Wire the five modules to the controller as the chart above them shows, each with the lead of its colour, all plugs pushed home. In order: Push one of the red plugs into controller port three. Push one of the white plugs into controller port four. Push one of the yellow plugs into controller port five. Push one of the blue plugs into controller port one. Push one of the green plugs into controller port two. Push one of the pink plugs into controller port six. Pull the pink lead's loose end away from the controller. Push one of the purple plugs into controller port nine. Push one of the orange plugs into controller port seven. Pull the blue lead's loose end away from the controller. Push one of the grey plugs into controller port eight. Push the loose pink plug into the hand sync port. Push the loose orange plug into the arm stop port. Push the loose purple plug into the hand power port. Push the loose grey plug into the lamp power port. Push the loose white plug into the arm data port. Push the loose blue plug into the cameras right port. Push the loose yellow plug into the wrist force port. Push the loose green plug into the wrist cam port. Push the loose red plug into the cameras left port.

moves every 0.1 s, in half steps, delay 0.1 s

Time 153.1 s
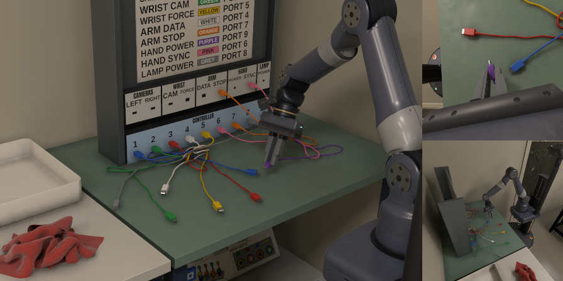C524 R543685635473590465421500561012e589575602

R487454574500552500500
R484444588502560501500
R484444588502560501500
R486442590500560500500
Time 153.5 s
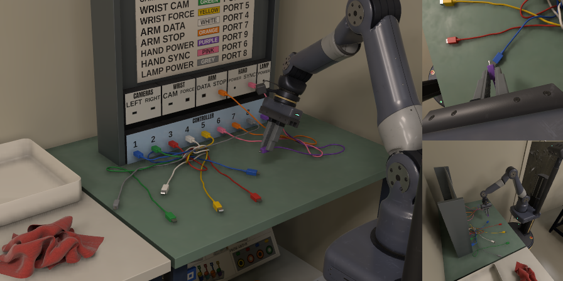C524 R541677648464590475443501582012e592574602

R486442590499562502500
R486444588502560501500
R488444589502560501500
R488444589500562500500
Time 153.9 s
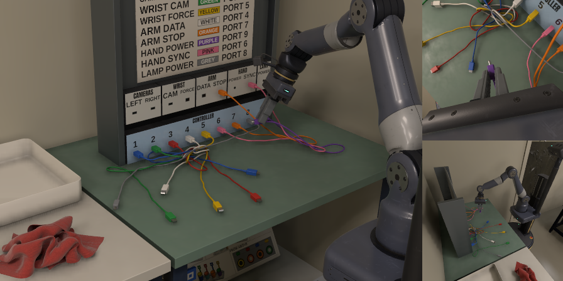C524 R537664668457590493485501599012e594574603

R489444587500562500500
R491446588502562501500
R491452588502562501500
R485476580502562501500
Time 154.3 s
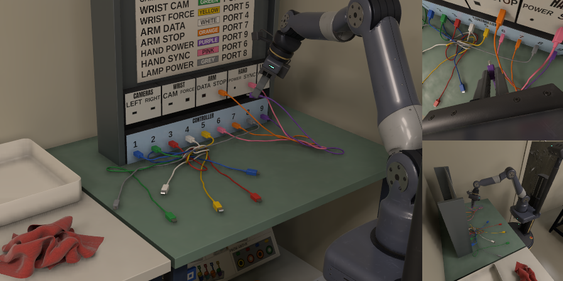C524 R535653687458590513531501595012e592576606

R480510569502560501500
R474540557501556503500
R473556548499550502500
R479540531500530500500
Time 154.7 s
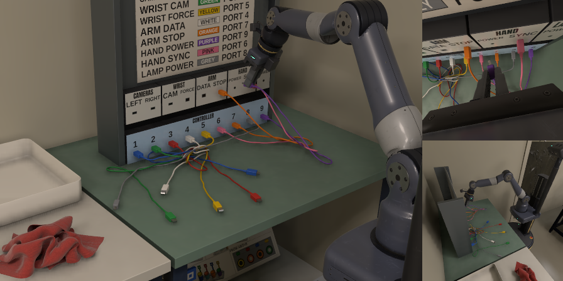C524 R531653703468590530569501572012e587583612

R488514515
R497498503
hold
hold
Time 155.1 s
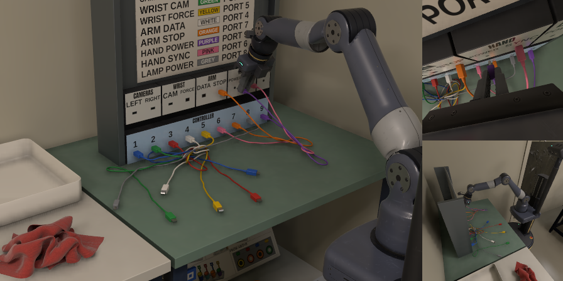C524 R527659708472590534578501562012e583588615

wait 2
R497500503
R494500506500502500500
R493500508
R492496510
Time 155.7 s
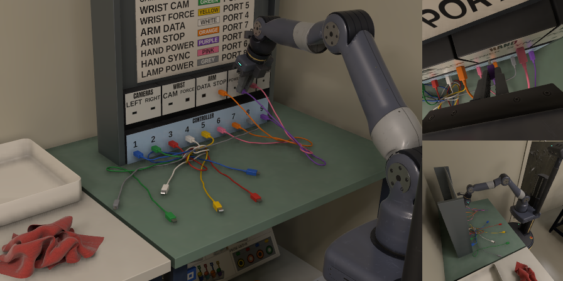C524 R526659709472590534579501562012e582589616

R492498510
R492498512
R488500515
R488500517
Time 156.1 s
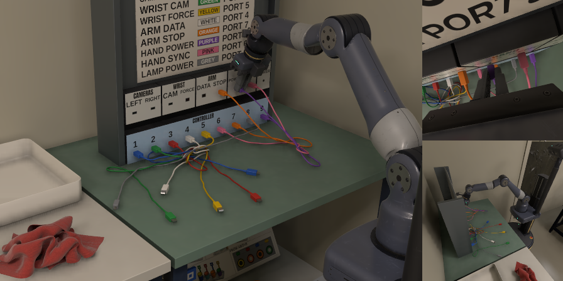C524 R525659711473590533579501562012e581592618

R491500514
R493500508
R499500504
R503500499
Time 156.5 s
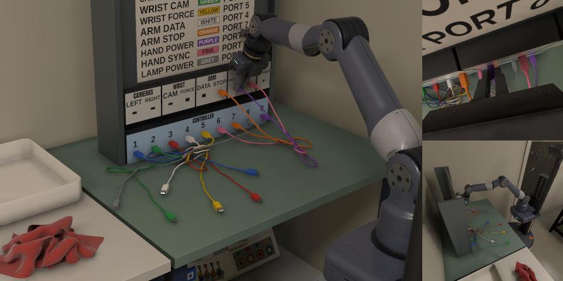C524 R524659712473591533579501562012e580594619

R503500497
hold
hold
R501500498500500500515
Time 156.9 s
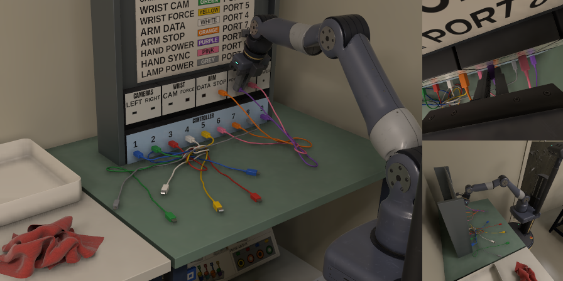C524 R524659712472590534579501562012e581592618

R500500500500500500511
hold
hold
R503496499
hold
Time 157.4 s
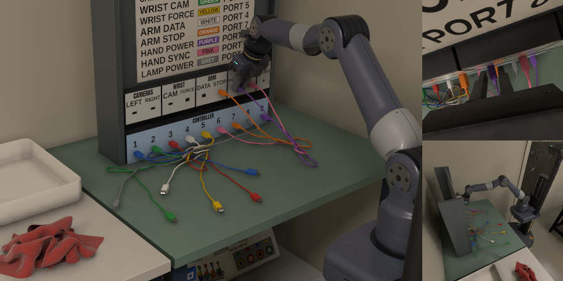C524 R524659712472590534579501562023e580593619

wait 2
R510468484500498500500
R512442466500494500504
R485460440500478500500
R449500421500460500500
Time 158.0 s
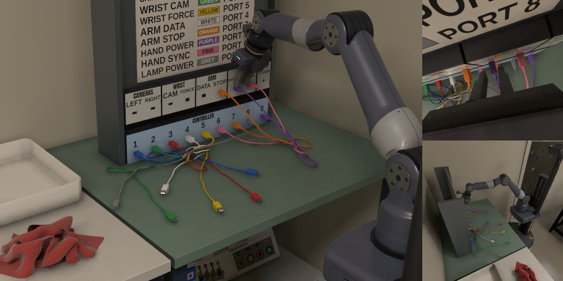C524 R526653709472590534578501563026e582588615

R433518413500452500497
R432518411499450502500
R434520409499450502500
R433522407502450501500
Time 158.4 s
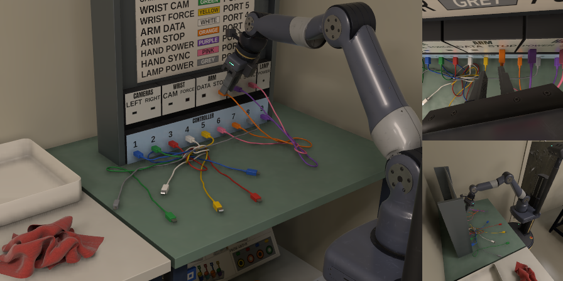C524 R513655691462590523553501585024e580583608

R433520407502450501500
R435520408499450502500
R434522409497450501500
R436524410499450502500
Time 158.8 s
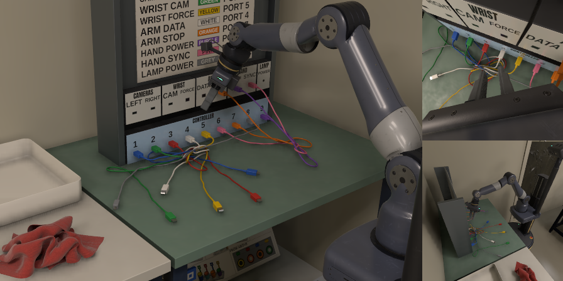C524 R498660671456589508518500598024e575582604

R437524408499450502500
R438524411499452502500
R438524411500450500500
R440524411500450500500
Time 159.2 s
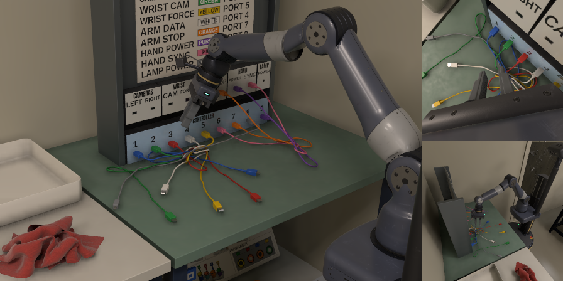C524 R483665651455589491480500598024e567586601

R442526412499452502500
R440528411499452502500
R441526414497452501500
R440528411497450501500
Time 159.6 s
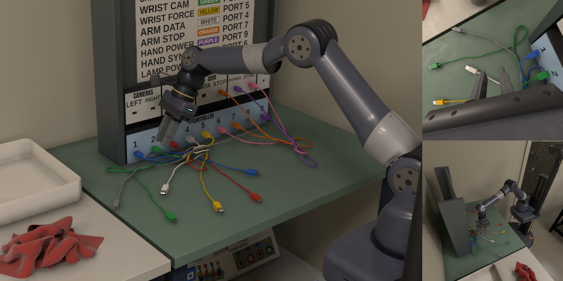C524 R470671632461589475446500584024e557593599

R442528412499450502500
R443528413499450502500
R443530415499450502500
R447534420499454502500
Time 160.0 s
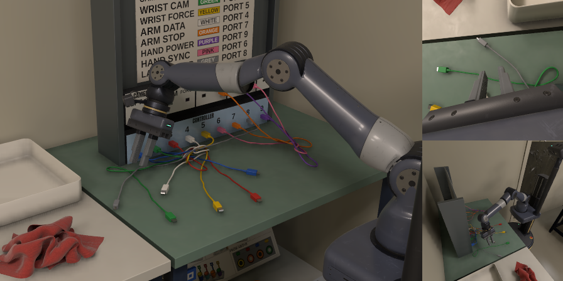C524 R457678613473588462419500558024e544606595

R467534442497466501500
R490532469497480501500
R500518487499490502500
R501504496
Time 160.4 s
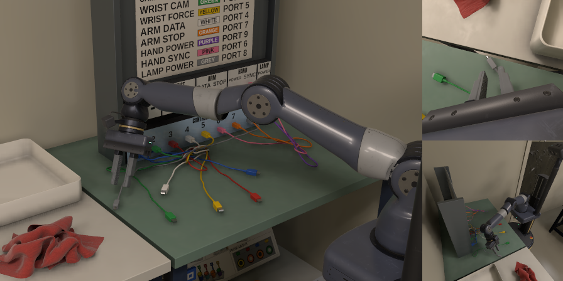C524 R449686600484588455406500534024e535624592

R503498499500500500500
R502498501
hold
hold
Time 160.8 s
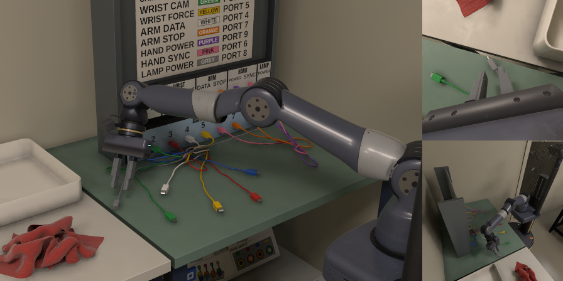C524 R449686600484588455406500533024e535625592

R501496498507490498505
R499498496511482498500
R497510490509486499500
R499520489
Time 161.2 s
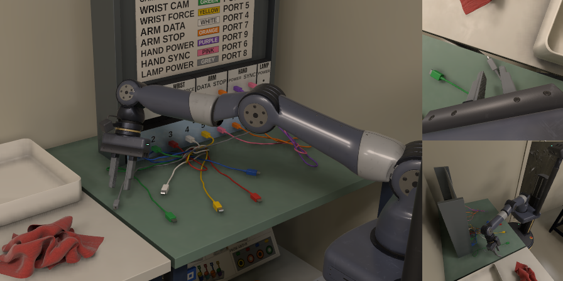C524 R448686599488590458404500527029e533629591

R499522489500500500500
R499522489
R499520489
R501516490
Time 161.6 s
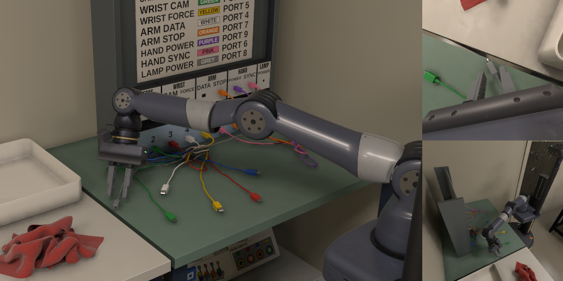C524 R447691597489591459403500525029e532631589

hold
hold
hold
R504498501500500500471
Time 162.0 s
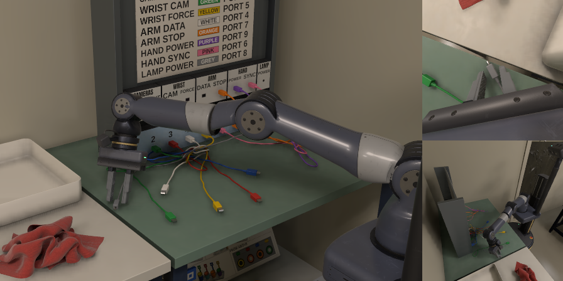C524 R447694596489591459403500525029e532631589

hold
hold
R503498499
hold
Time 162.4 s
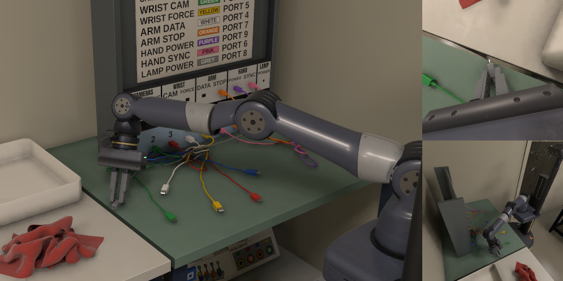C524 R447694596489591459403500525012e532631589

hold
R503494499
R502490501
R503478503
R504464506
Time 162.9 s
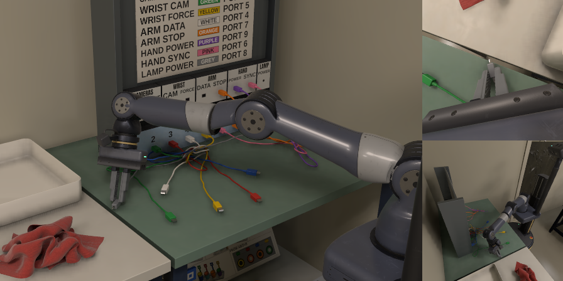C524 R447693596489591459403500525012e532631589

R504456506
R504460506
R505472504
R504486501
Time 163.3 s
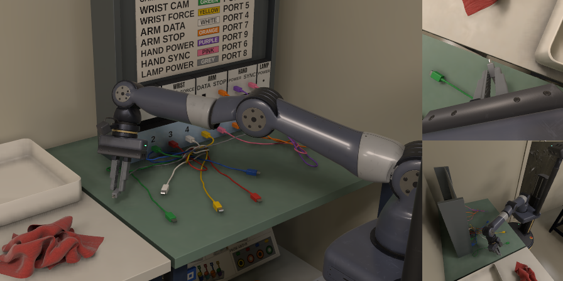C524 R448685597489591459403500525012e532630589

R503494499
hold
hold
R521488520500510500500
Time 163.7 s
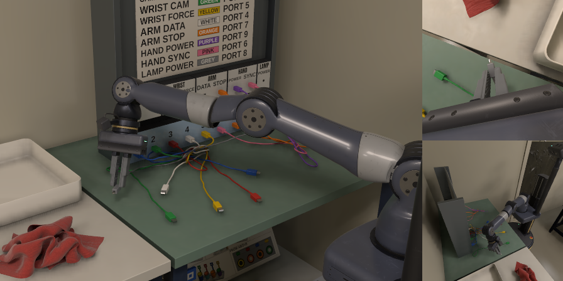C524 R448684598489591459403500525012e532630589

R541478542500520500500
R554470553502524501500
R561472557502528501500
R568466566500532500500
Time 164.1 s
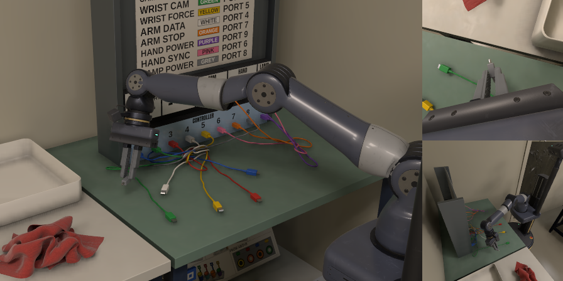C524 R455680605484591461407500536012e539613592

R573464572501534498500
R574464574501536498500
R574464574501536498500
R574464572500534500500
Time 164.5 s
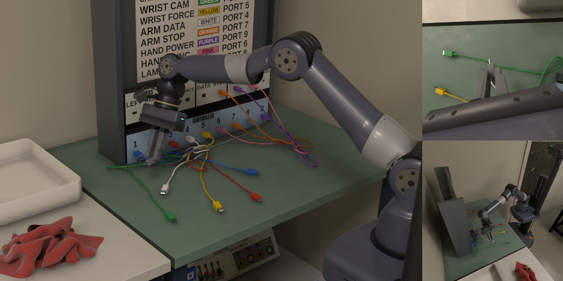C524 R469673620475591466419500559012e552596596

R576464575502534501500
R573464572503534499500
R574464574501536498500
R574464574501536498500
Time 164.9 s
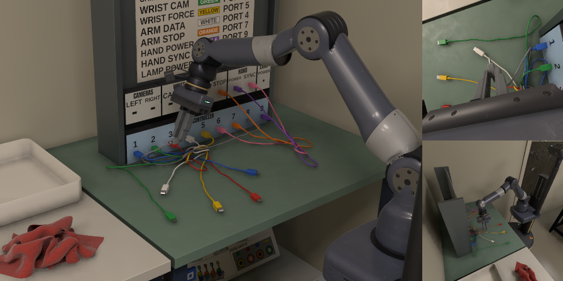C524 R485666636467591474437500578012e565586599

R574464574500536500500
R574464572500534500500
R576464575501534498500
R573464572501534498500
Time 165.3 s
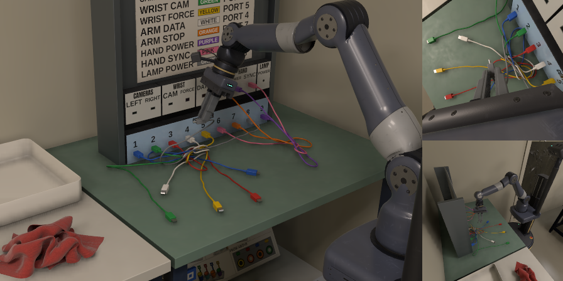C524 R500658653462591484461500592012e576580601

R573464572501536498500
R574464572500536500500
R576466575502534501500
R576464575503534499500
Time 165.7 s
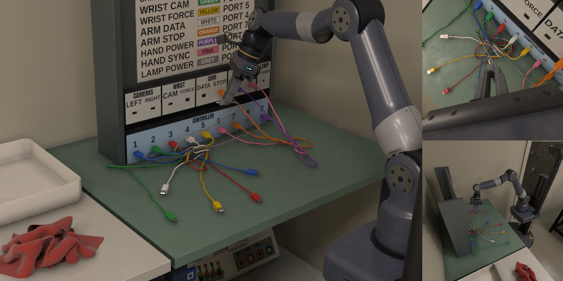C524 R516651669460591494486501599012e584577603

R576464575501536498500
R574466572500536500500
R576466573500536500500
R576464573501534498500
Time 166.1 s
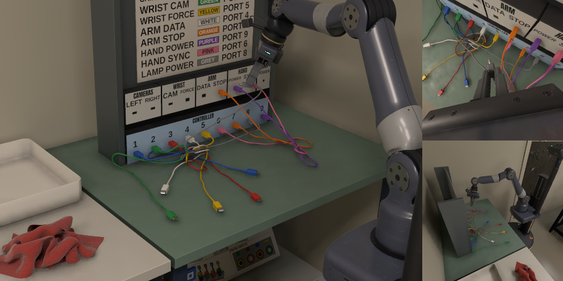C524 R532644685460591505513500599012e591577607

R578464574501536498500
R576470575501536498500
R566490578501542498500
R554514582503548499500
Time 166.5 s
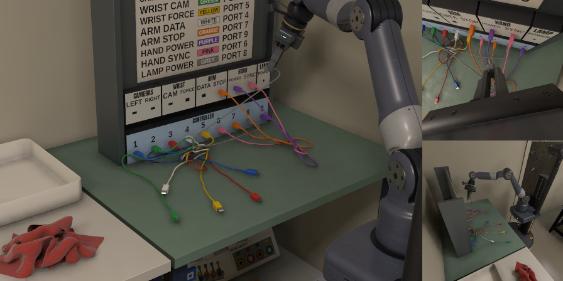C524 R549636702463592515539500592012e596580612

R524550570503546499500
R496578554502540501500
R476588545500536500500
R474580540501530498500
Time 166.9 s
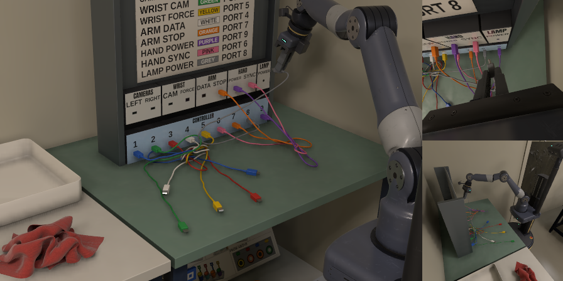C524 R554646717471592526567500574012e596588621

R478548526503518499500
R487516514
hold
hold
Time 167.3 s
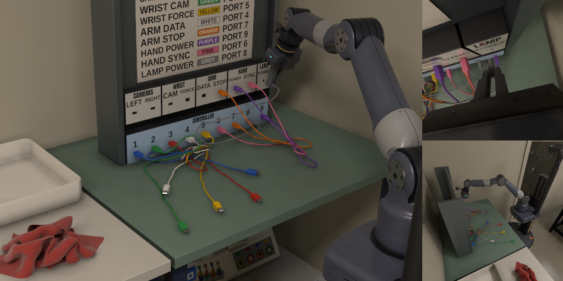C524 R550658724476592531577499563012e591596626

R501498498
hold
hold
R501498504499500502500
R502498511
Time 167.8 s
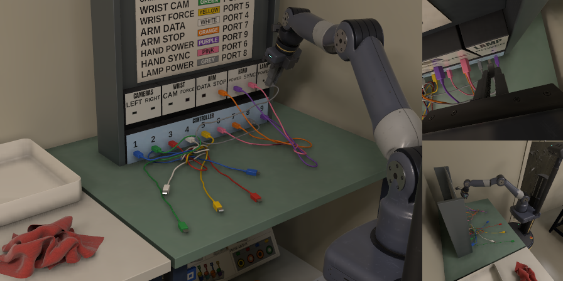C524 R550658724475592531577499563012e591596626

R504500514501502503500
R502498513
R498496512
R494498511
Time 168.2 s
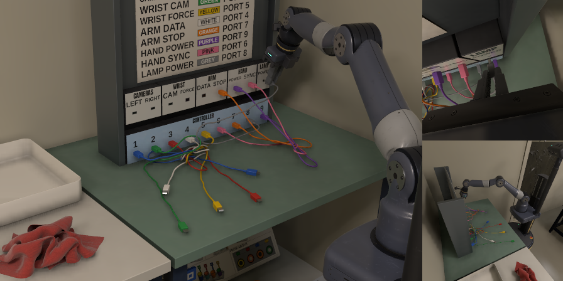C524 R550657727474591531578500563012e591599628

R492500510
R490498511
R487498514
R486500516
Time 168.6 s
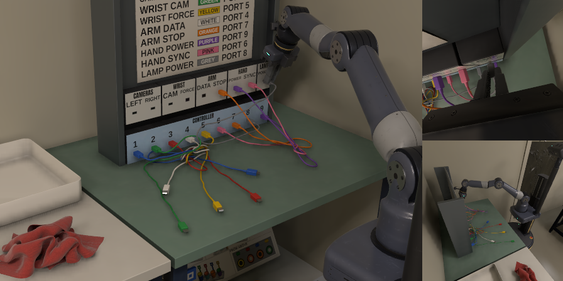C524 R549658729475592530578501563012e590604631

hold
hold
R497500503
R501500498
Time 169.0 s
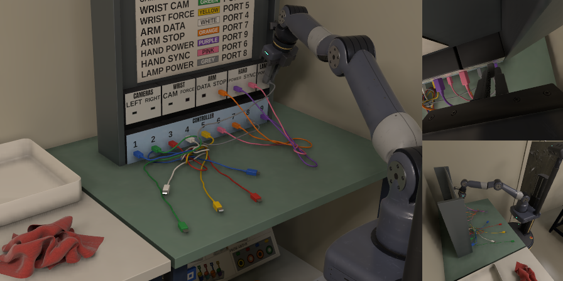C524 R548658730475592530578501563012e589608633

R501500496
hold
R501498496500500500500
hold
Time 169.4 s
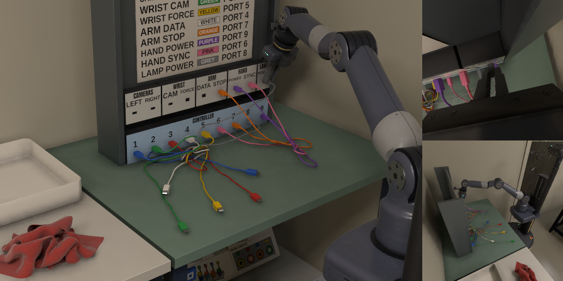C524 R548658730474591532578500563012e590605631

R501498496500500500514
R501498498500500500511
R500498500
hold
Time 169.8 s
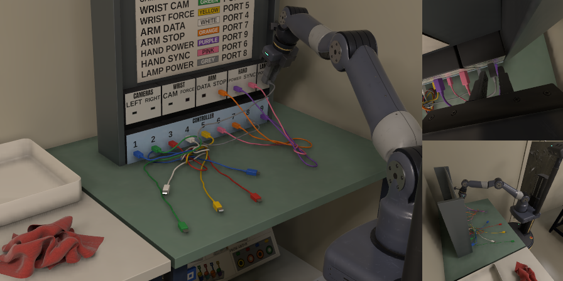C524 R548658730475591532578500562023e590605631

hold
R501498498
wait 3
R509466486500498500500
R510442470500494500503
R484458442500476500500
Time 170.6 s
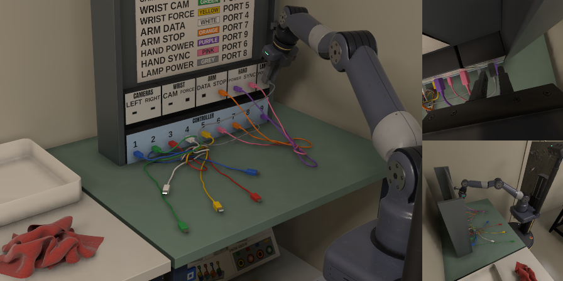C524 R548656729474591531578500563023e590603630

R451500422500456500500
R435518412500446500500
R433522411499444502500
R435520412499444502500
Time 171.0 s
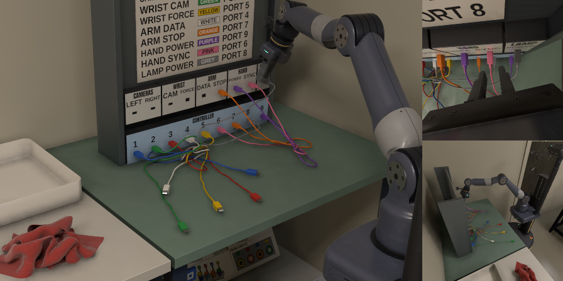C524 R540653714467591523557500582026e590591622

R435520412499444502500
R436520410501444503500
R437524408499444502500
R438524409499444502500
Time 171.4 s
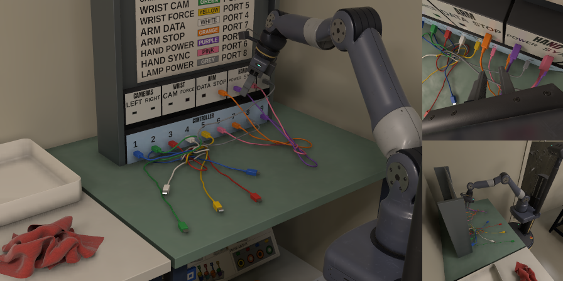C524 R526658695459591508519500598026e586587616

R438524409499444502500
R438524411499444502500
R440524411499444502500
R442526412497444501500
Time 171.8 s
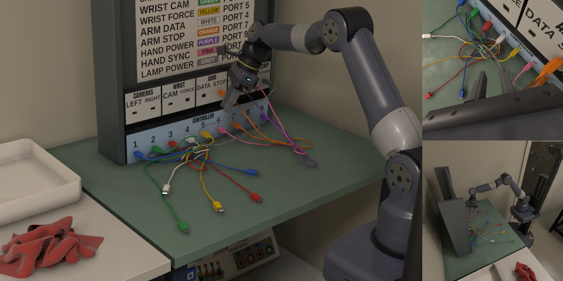C524 R512663676458590490477500597026e579587612

R443526413497444501500
R442528412499444502500
R443528413499446502500
R443530413497444501500
